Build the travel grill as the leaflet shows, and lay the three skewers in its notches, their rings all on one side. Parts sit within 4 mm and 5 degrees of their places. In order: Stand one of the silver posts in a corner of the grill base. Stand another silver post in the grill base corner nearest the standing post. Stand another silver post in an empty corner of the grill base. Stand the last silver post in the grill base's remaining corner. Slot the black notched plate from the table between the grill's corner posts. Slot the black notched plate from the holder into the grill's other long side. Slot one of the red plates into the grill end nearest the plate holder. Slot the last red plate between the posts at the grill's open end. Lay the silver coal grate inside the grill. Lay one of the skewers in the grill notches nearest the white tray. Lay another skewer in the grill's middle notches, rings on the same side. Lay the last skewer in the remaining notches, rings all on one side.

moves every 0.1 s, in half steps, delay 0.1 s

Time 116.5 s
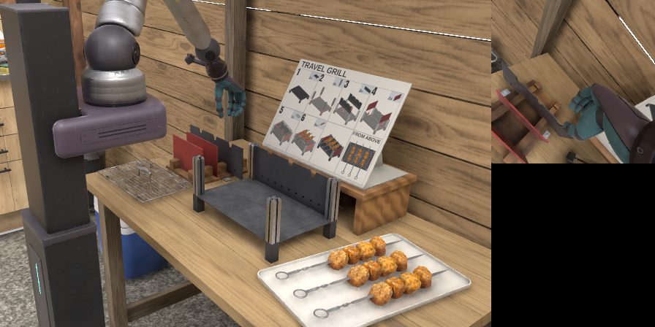C522 R483617658498600493562507578028t515525624i521569625m504568626r487569622l473571609e436491599

R459546551519504491500
R476550529e552544521
R488550511
R496542501
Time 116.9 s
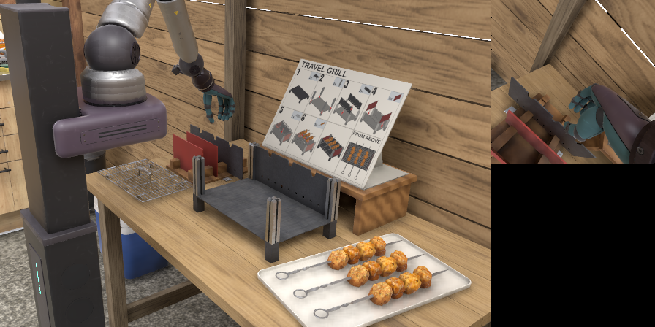C522 R476626669504600504564494576028t515525624i521569625m504568626r487569622l473571609e444499604

R498528498502500500500
hold
hold
hold
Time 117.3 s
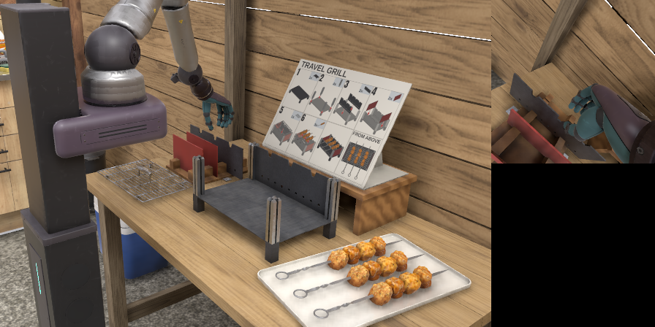C522 R475630669504600505564493576028t515525624i521569625m504568626r487569622l473571609e447502605

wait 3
R503498496
hold
hold
R501498496
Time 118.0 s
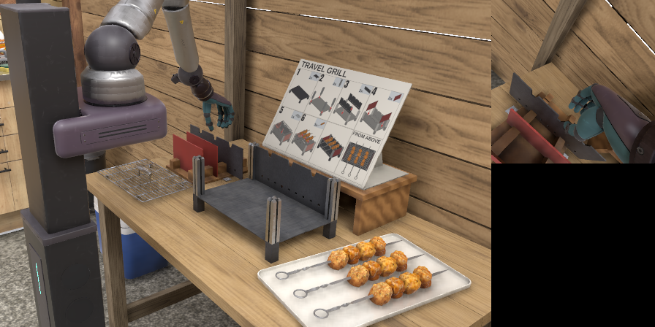C522 R476631669504600505564493576028t515525624i521569625m504568626r487569622l473571609e447502605

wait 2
R498526500
R497552504
R497568504
R498566502
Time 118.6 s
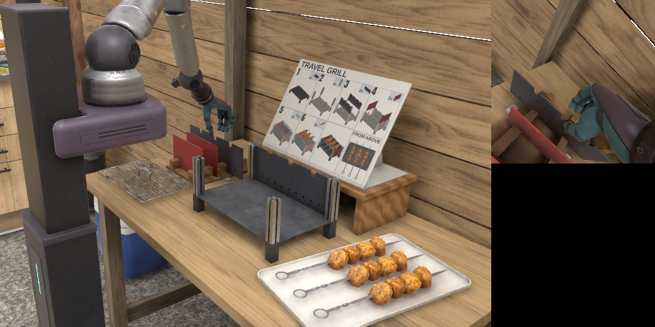C522 R475637670504600505564493576028t515525624i521569625m504568626r487569622l473571609e449507607

R498556500
R499542496
R498526498
hold
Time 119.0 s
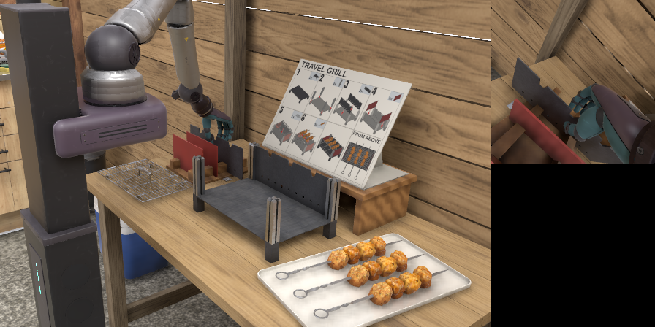C522 R475645670504600505564493576028t515525624i521569625m504568626r487569622l473571609e452514610

hold
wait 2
Rt500505500i500495500m500494500r500494500l500495500
hold
R500500498i500495500m500494500r500494500l500495500
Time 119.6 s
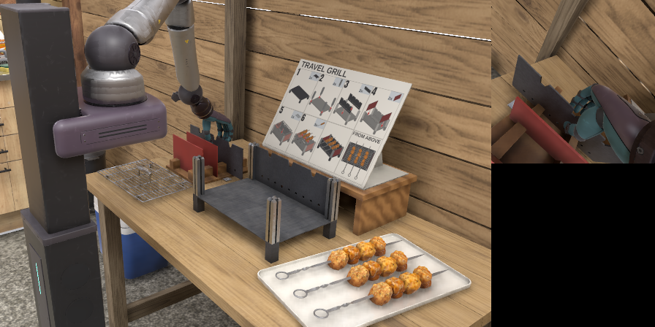C522 R475646670504600505564493576023t515528624i521566625m504565626r487566622l472569609e452515610

Rt500504500i500495500m500494500r500494500l500495500
Ri500495500m500494500r500494500l500495500
R501500496t500504500i500495500m500494499r500494500l500495500
Rt500504500i500494500m500494499r501494499l500495500
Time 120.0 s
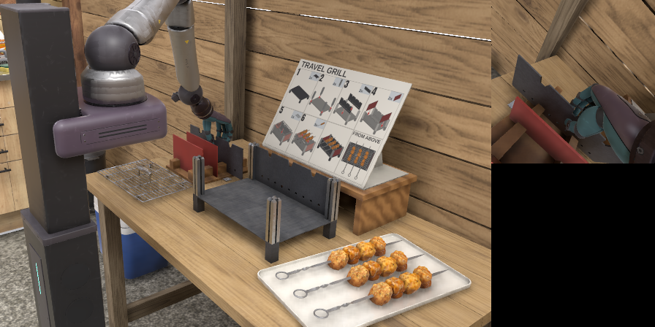C522 R475646670504600505564493576012t515532624i521560626m504558626r487558622l472562609e452515610

R501500496t500504500i500494500m500494500r500494499l500495500
R500500498t500504500i500494500r500495500l500495500
Rt500504500i500495500r500497500l500495500
R502500498i500498500
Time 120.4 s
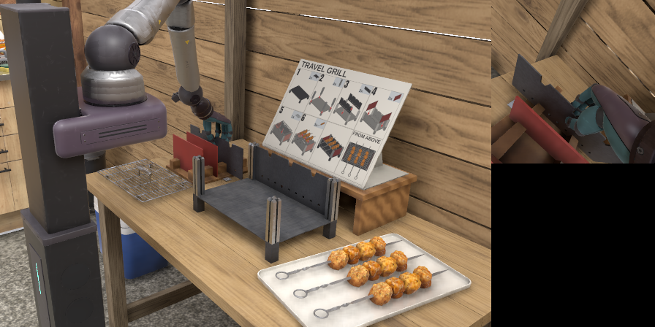C522 R475646670504600505564493576001t515536625i521554626m504551626r487552622l472556609e452515610

Rt501514495i499491496m501496498r500495500l501494500
Rt503528487i498484492m501492496r500496500
Rt505537478i498478488m501489493
Rt505535480
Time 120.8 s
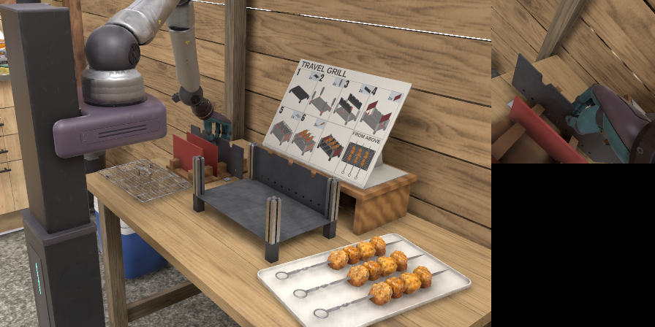C522 R475647670504600505564493576000t516540624i518553625m504550625r487548622l473550609e452516610

R500498498i501477489m501488494r502494497l500499500
Rt503534481
hold
R498480500m503490494r500496498
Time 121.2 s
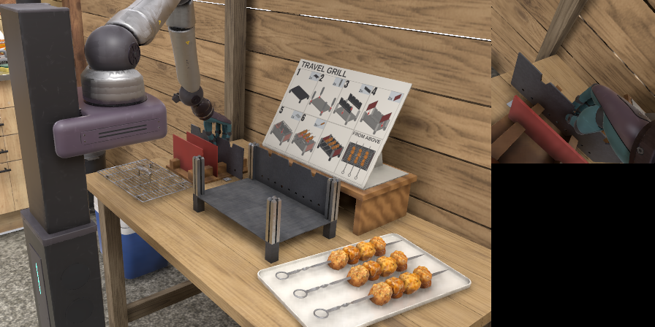C522 R476647670504600505564493576000t517540623i521552626m502549625r488547621l473549609e452516610

R496450499
R496410497
R499374496500500498500
R500358488500496498500
